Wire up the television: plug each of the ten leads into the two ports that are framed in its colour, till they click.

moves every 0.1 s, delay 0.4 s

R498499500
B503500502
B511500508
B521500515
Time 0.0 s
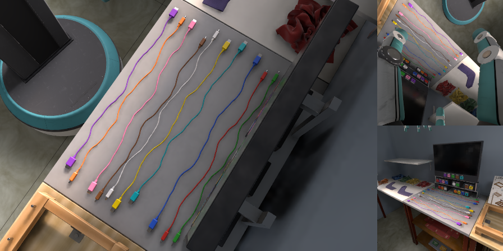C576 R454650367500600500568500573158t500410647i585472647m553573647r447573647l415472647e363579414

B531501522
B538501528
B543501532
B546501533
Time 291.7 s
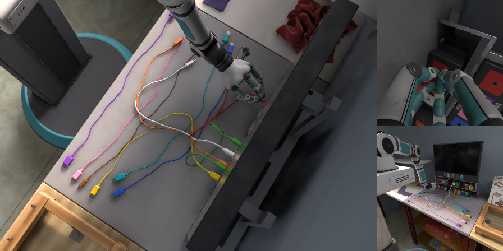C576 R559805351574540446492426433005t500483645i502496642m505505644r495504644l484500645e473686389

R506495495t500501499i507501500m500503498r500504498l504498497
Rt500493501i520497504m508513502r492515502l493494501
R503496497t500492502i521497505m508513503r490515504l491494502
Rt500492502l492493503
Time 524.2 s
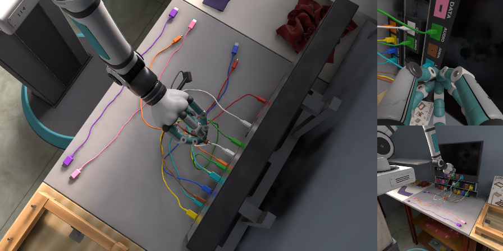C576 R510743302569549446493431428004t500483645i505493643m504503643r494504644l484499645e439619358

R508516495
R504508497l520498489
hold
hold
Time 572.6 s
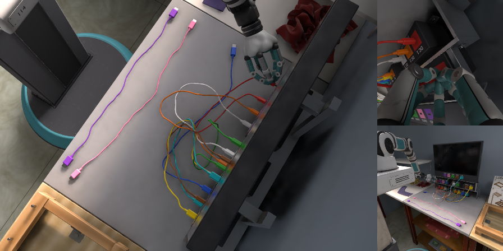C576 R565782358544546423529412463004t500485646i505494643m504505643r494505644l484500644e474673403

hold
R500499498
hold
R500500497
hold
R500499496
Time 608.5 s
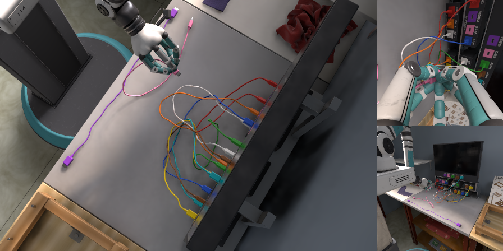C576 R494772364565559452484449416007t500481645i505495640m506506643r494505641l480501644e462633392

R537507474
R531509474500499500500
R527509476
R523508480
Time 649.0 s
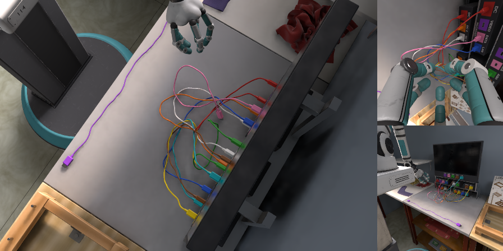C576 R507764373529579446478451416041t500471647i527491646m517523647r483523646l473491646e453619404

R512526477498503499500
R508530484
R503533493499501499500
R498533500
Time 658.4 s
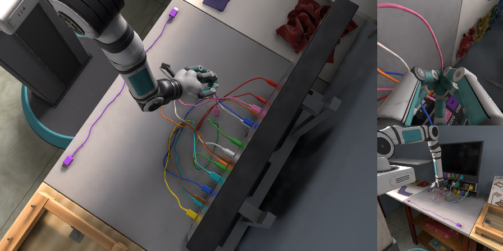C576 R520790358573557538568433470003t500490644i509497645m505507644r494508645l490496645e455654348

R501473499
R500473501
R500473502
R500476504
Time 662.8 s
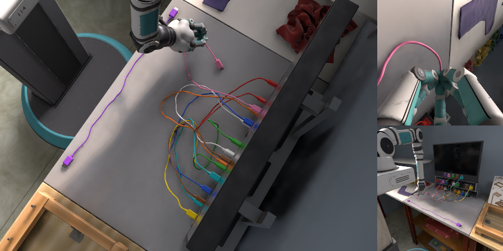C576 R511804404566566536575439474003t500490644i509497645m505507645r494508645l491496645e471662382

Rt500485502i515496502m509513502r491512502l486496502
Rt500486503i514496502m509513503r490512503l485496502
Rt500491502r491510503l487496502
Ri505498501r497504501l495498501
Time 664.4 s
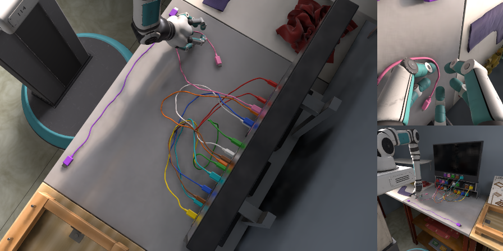C576 R507807407558575532582447477037t500474647i525492647m515521647r484522647l475492647e471657387

R491474496499504502500
R496470497499506501500
R500475498500510500500
R502484499500513500500
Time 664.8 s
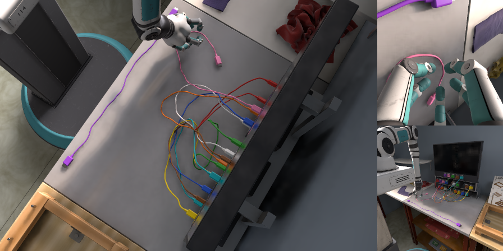C576 R503804405552581527585453478037t500474647i525492647m515521647r484522647l475492647e469650388

R503490500500515500500
R503492500500515500500
R502494499500515499500
R502494499500515499500
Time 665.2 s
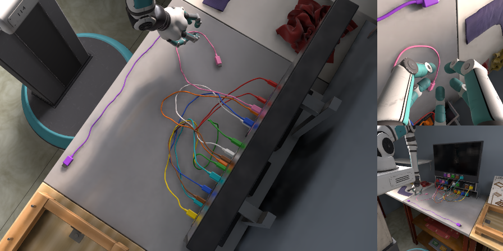C576 R502793403554582520583454468037t500474647i525492647m515521647r484522647l475492647e466640392

R502494499500515500500
R502494499500515500500
R502495500500515499500
R502496500500515499500
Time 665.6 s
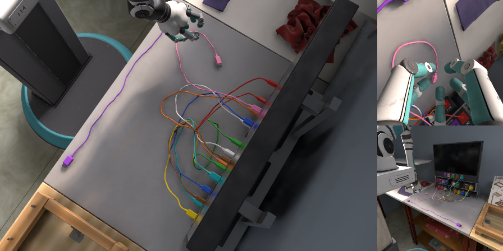C576 R504790403557582508573453450037t500474647i525492647m515521647r484522647l475492647e465637399

R503496499499515500500
R503495499499515500500
R502495499500515500500
R502496499500515500500
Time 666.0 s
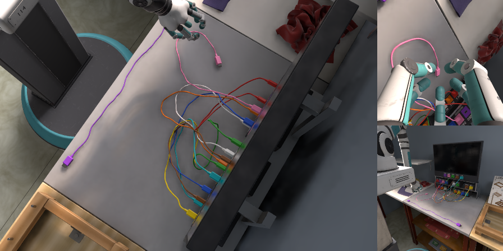C576 R505788403558581495560453435037t500474647i525492647m515521647r484522647l475492647e464636406

R502496499500515500500
R502496500500514499500
R502496500500514499500
R502497499499513500500
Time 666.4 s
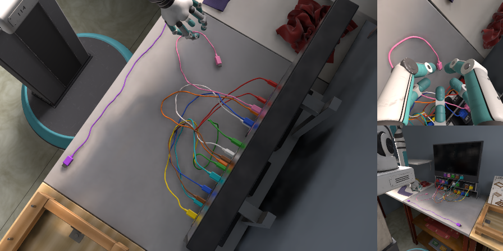C576 R507787402555581482544453423037t500474647i525492647m515521647r484522647l475492647e462634412

R501497499499511500500
R500497500500508500500
R499498499500504500500
hold
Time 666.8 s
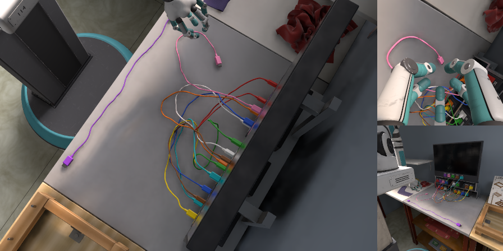C576 R508786401550581470526453416037t500474647i525492647m515521647r484522647l475492647e461634417

hold
R499499500
R500499500500501500500t500498500i502500500m501501500r500501500l499500500
R501501499499505499500t500495500i505499500m503504500r498503500l496499500
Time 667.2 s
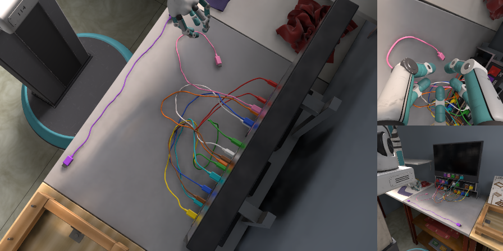C576 R508785401547581465518453414037t500474647i525492647m515521647r484522647l475492647e461634418

R503504497499508498500
R506506495498512497500i503499500
R508507494497515497500
R509508494497517497500
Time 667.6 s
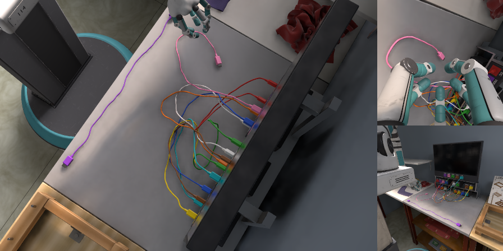C576 R509785401546581463515452413040t500472647i526492647m516522647r484523647l474491647e461635419

R509509494496517497500
R509510494496517497500
R509510494496517498500
R508509494497516498500
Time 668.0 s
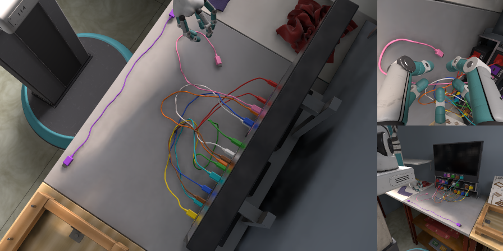C576 R513789398541577451494449414045t500469647i529491647m518525647r482525647l471491647e463641422

R507508495497515498500
R506508496497512498500
R504507498498508499500
R501504499499504500500
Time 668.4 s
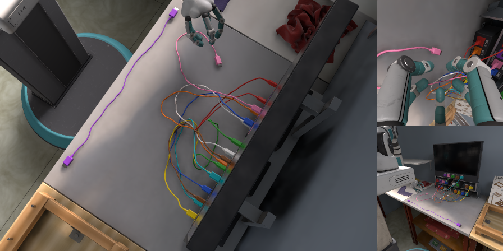C576 R517794396529573438472445422046t500469647i529491647m518525647r482525647l471491647e466651424

hold
hold
hold
R504504496499500503500
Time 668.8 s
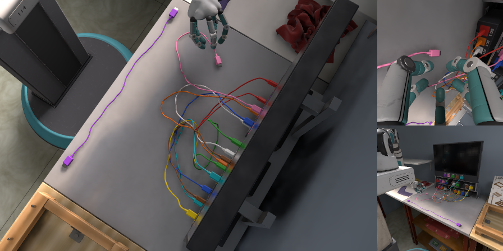C576 R519797394521571433461443428046t500469647i529491647m518525647r482525647l471491647e468658425

R508510492498500507500
R509513491497500508500
R509512491497500508500
R508510491498500508500
R508509491498500507500
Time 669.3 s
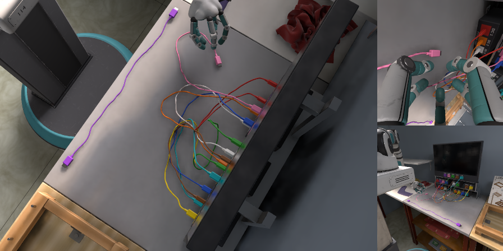C576 R520798393519571432463441429046t500469647i529491647m518525647r482525647l471491647e469662423

R507508492498500505500
R506508492499500504500
R505506491499500503500
R504504491499500502500
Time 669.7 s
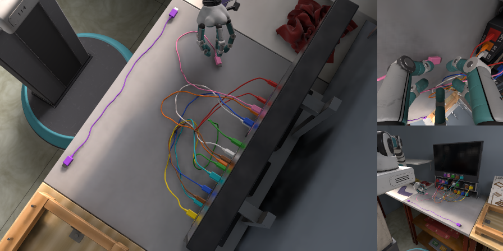C576 R524804389510570429471434431046t500469647i529491647m518525647r482525647l471491647e471671421

R501503494500500501500
R500502498t500502500i498500500m499498500r501498500l502501500
R499502500500500500500t500506500i495501500m497495500r503495500l505502500
Rt500509500i492503500m495493500r505492500l508503500
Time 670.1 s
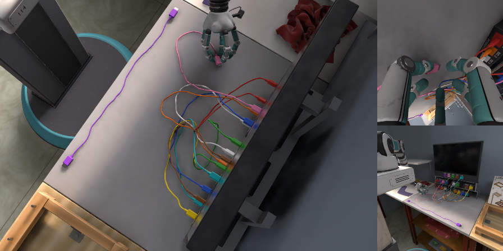C576 R527807386505568427475431433046t500469647i529491647m518525647r482525647l471491647e471678418

R499500500t500510500i490503500m494491500r507491500l510503500
R499500500t500499500i489504500m493491500r507491500l501500500
Rt500497499i494502500m496495500r504495499
Ri494502499m496495499r503496499
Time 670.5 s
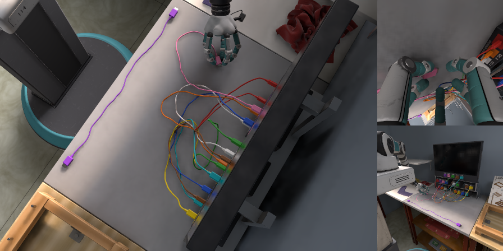C576 R527809385504569427475430433039t500473647i527491647m516522647r484522647l474492647e472679418

Rt500507498i497501497m498497497r503496497l508501497
R499499499500500499500t500510498i494502496m496495496r504494496l512503496
R497500499502500493500t500509498
R495500498504500487500
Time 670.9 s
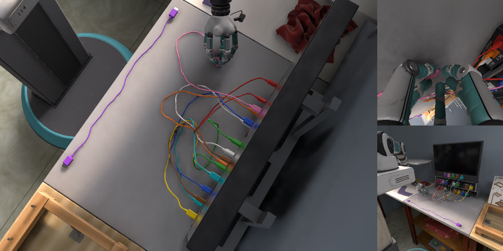C576 R527809385504569427475430433023t500474647i516495647m510514647r491513647l476493647e472679418

R494501498504500485500
R495501499504500486500
R497500500503500491500
R498499499
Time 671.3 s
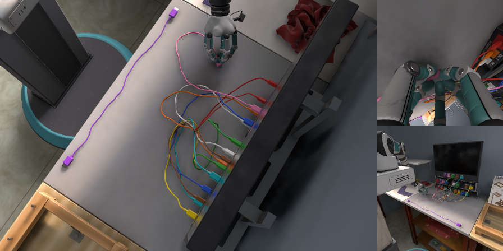C576 R527810385509569429471433431013t500480646i511496644m507510644r493508644l480499646e472676418

hold
hold
hold
hold
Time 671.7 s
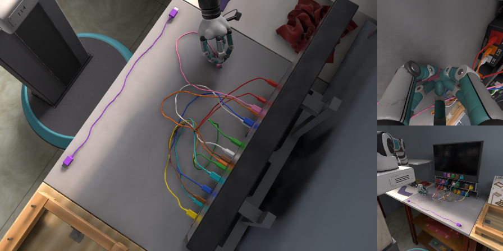C576 R526810385521571432460443428013t500479646i511496644m507510644r493508644l480500646e472673418

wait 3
Rt500504498i501500500m500500499r501500500l506498498
R498499499t500500499i506499501m503504501r497505501l501497499
Rt500496500i511497502m507509502r493511502l496495500
Rt500495501i512496503m507510503r492512503l495495501
Rt500495501r494509502l495494501
Rm503504501l497494501
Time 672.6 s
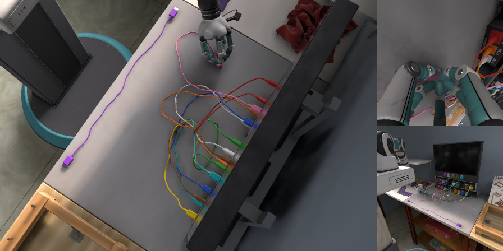C576 R526810384521571432460443428013t500480646i512496644m507510644r493508644l480500646e472673417

R499499500500498500500l498494501
R499500500500495500500i501500500l500495500
R499500499500495499500t500497501l500495501
Rl500495501
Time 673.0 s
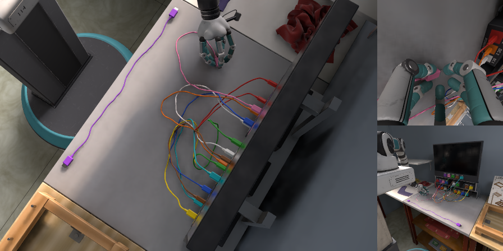C576 R526810384521571432460443428033t500476646i523492646m514519646r485520647l475495646e472673417

Rl500495501
hold
Rt500499500i497501500m498497500r502497500l499498500
Ri493502500m496495500r504494500l499499500
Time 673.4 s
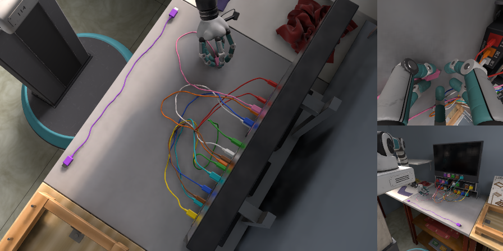C576 R526810384525570433464443426035t500475646i524492647m515521647r485521647l475493646e472672417

Ri490503500m494492500r506492500
Rt500501500i498501499m499498499r501498499l502500500
Rt500505498i495502496m497496496r503496496l508501497
R499500500500500500500t500509496i492503493m495493493r505493493l513502494
R499499500t500507497i493502495m495494495r505494495l512502495
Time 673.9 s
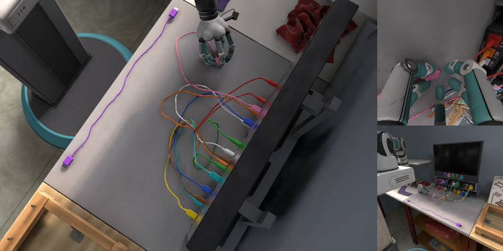C576 R526810384525570433464443426030t500475646i521493647m513518647r487518647l475493646e472672417

Rt500502499i501500500m500501500r500500499l505497499
Ri505499503m503504503r497504503l502496500
Rt500501500
Ri502499501
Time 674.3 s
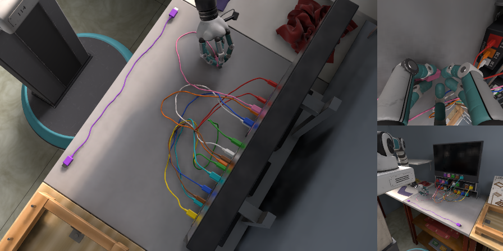C576 R526810384524570433464443426016t500478645i513496642m508511642r492511642l479497644e472672417

Rt500503499m500499500r501500500l504498499
Ri499500500l505498499
hold
hold
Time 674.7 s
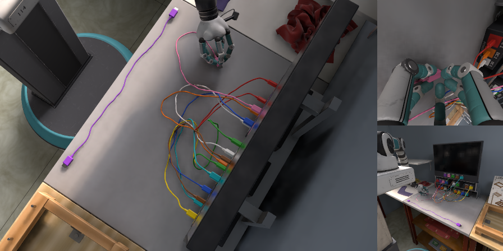C576 R526810384524570433464443426022t500477645i516495644m510513644r490513644l478496645e472672417

R498490499
R496479498500499499500
R493469496500498498500
R489464493499498498500
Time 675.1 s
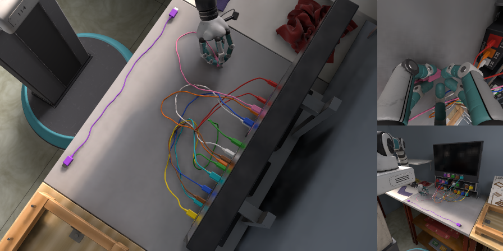C576 R526810384524570433464443426020t500477646i515495644m509512644r491513644l478497645e472672417

R486460489498497498500
R484459486498496497500
R482460483499496497500
R480461481499497497500
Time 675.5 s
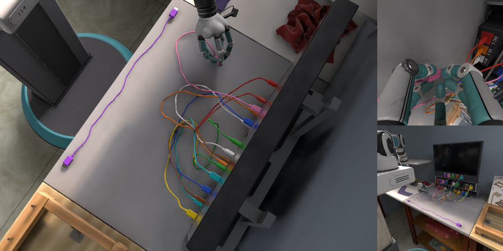C576 R524801383527570434465443426020t500477646i515495644m509512644r491513644l478497645e470660416

R479463479498497496500t500505498i497501499m498498499r501497499l507498498
R479464478498496496500t500506498i496501498m497497498r502496498l508499497
R479466475498496497500t500505498i498501499m498498499r501498499l506498497
R480467473498496497500t500503499i501500500m501501500r499501500l504497498
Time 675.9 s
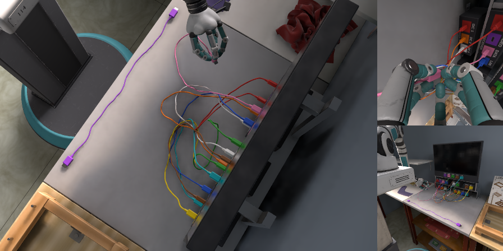C576 R518783377534568434467443425020t500477646i515495644m509512644r491513644l478497645e466642412

R481469470498496496500
R482471467499496496500
R484475463499497497500
R487479460499497497500
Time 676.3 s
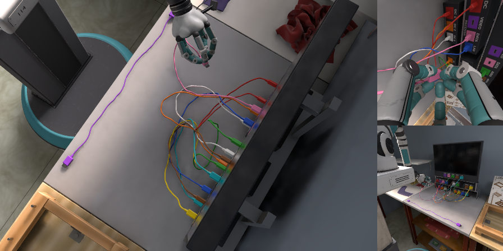C576 R510768367541564435468443424016t500478645i512496643m507510642r492510642l479498644e459627404

R494483458499497497500
R501485458499497498500
R514491462499498498500
R526497469
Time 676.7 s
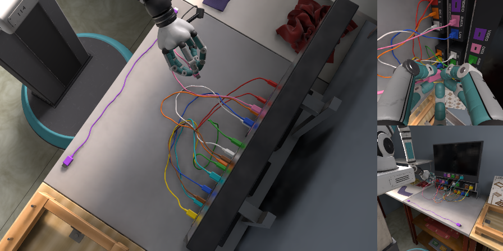C576 R503757352548561437470444423018t500478646i514496643m509512643r491512643l478498644e451618391

R531502477
R531504483i499500500m499499500r501499500l506497499
R528505487t500505498i498500499m498498499r502498499l507498498
R525506490t500503499i501500500m500500501r500500501l505497499
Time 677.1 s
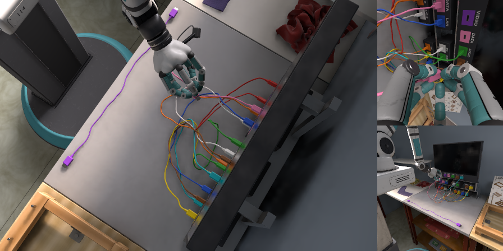C576 R507752335552559438471444422018t500478646i514496643m509512643r491512643l478498644e449617380

R524505491
R523506491i501500501
R521506492
R516504494r500500499
